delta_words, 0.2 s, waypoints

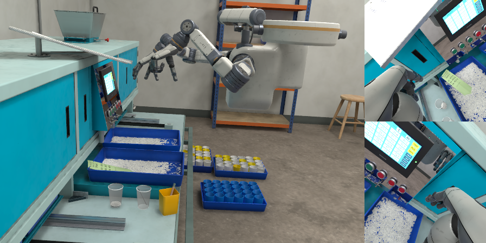R -176 282 1772, 0 100 0, -100 0 3, 96, tips 15 -12 123, 21 106 124, 4 106 125, -13 107 122, -28 104 102. L -75 210 1353, 0 100 0, 100 0 -3, 72, tips 15 12 123, 15 -106 124, 6 -44 74, -10 -40 67, -21 -38 60. Camera 665, 2 28 96, 100 -5 0

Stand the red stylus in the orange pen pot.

R down 21 L down 22 tipaway 0 close 1t500500500i501500500m500500500r500500500l500499499
